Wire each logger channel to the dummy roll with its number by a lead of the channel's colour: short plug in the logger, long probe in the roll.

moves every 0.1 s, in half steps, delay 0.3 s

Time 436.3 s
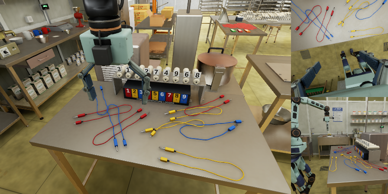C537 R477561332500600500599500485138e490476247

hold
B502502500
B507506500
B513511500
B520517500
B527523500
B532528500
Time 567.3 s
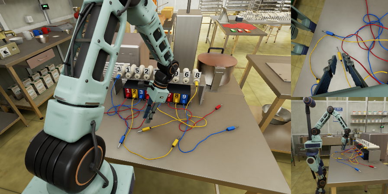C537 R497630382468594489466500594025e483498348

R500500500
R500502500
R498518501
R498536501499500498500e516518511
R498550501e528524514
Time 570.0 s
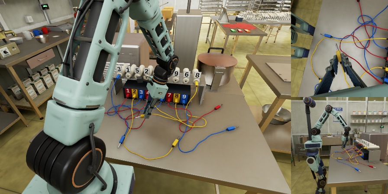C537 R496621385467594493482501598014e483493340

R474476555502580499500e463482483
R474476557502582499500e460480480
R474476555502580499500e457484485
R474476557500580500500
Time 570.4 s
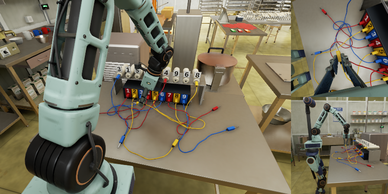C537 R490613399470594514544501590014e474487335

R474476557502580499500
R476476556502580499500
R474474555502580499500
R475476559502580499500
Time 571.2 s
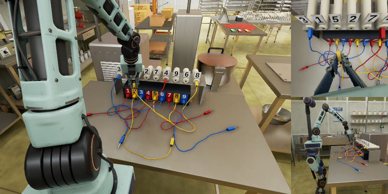C537 R479603423502594534600500493014e450486336

R506512517
R502504506
hold
hold
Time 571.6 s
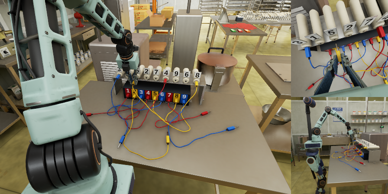C537 R479606432508594532597499476014e446491343

hold
R500498506503500501500
R499496515
R501498516
R502500512
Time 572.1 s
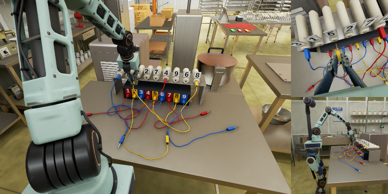C537 R480606433508594533597500476014e446491344

R502500514
R503500516
R504500520502498499500
R506500523
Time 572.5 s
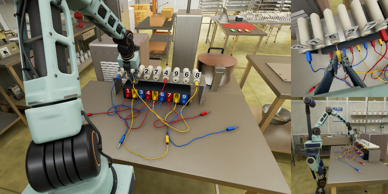C537 R480606437508594534597500476014e446493346

R507500527502500499500
R506498532
R507498535506500498500
R509498539e496514514
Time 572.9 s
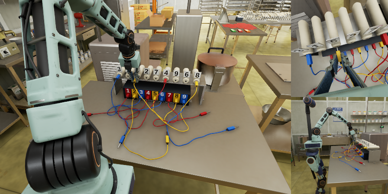C537 R481606440507594534597500477014e447495349

R509498539
R507498535
R507498535
hold
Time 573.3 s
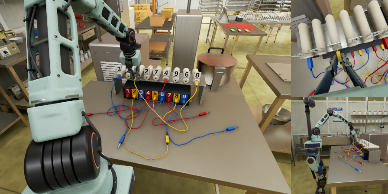C537 R482606443507594533597500477015e447497351

R505500528
R504500518
R502500512508500497500
R502500506
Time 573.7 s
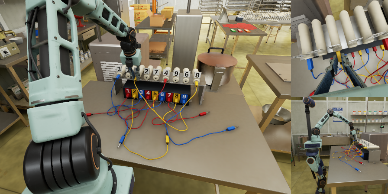C537 R482606444507595532597500477014e447498352

R502500506504500499500
hold
hold
R501500502500500500500
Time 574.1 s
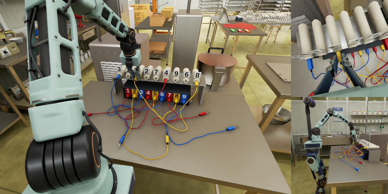C537 R482606444508594533597500477014e446497351

hold
hold
hold
R500500500
hold
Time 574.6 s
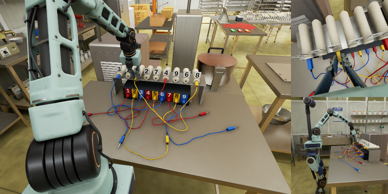C537 R482606444508594533597500477014e446497351

hold
hold
R500500500500500500511
R501500502
R501500504502502499500
R501500504504502499500
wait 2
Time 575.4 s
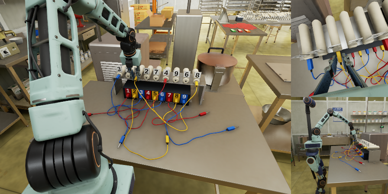C537 R482606444508594533597500477025e446497351

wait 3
R499500498
hold
hold
R500498500
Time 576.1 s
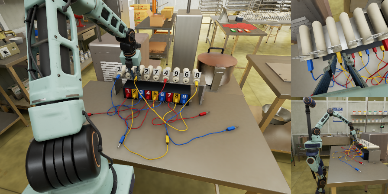C537 R482606444508594534597500476025e446497351

R497486492
R495472478
R488466449
R487468422
R512480408501508502500
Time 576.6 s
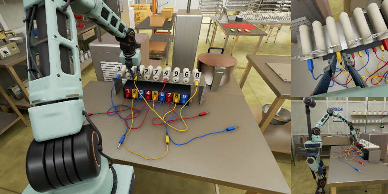C537 R482605444508594534597500476025e446496350

R543492408500518500500
R573502421502526499500
R591504436502530499500
R604504445502532499500
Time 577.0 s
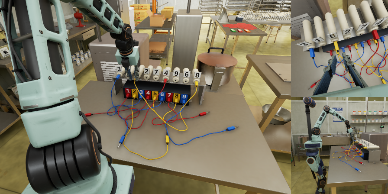C537 R482599426509593535596501472025e447485333

R605504453501532497500
R606504459501534497500
R611504466501534497500e513512525
R613504471501532497500
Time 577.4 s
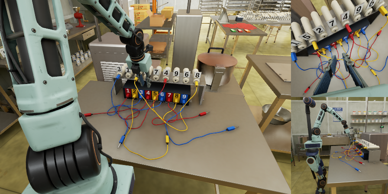C537 R502599412517592534588501452025e452483329

R612504476503532495500
R616504481503534495500
R612504488501532497500
R614504494501534497500
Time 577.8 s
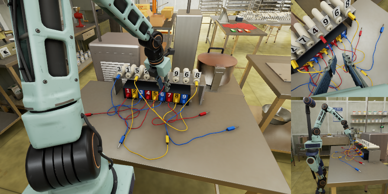C537 R522600406525592530576501435025e455484333

R611504499503532495500
R609508506503530495500
R608516509503530495500
R587540509501524496500e536562560
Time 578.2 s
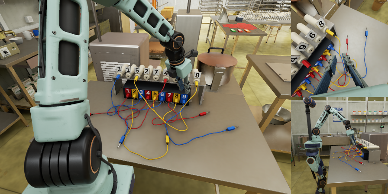C537 R547601402534591524557501418025e462491344

R559562508501516496500e533560550
R528576503501508497500e526546536
R509582501
R498582501
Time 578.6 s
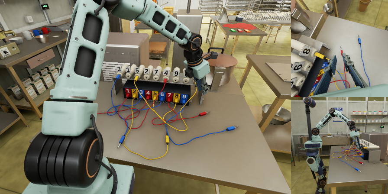C537 R569605403540590517538500408025e471503357

R496580499
R497564499
R499544498
R498520501
